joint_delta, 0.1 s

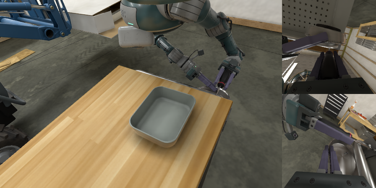R joints -21 -9 -80 81 20 -37 105, -100 270 843, -28 82 -50, 80 49 35, 5. L joints -60 -12 43 43 -9 108 46, -87 304 897, 92 40 0, -38 87 -31, 32. Torso joints 592. Camera 419 609 1395, -30 -66 -69, -84 53 -14

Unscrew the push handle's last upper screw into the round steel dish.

R500501499500500502499496 L507491535503471496211468
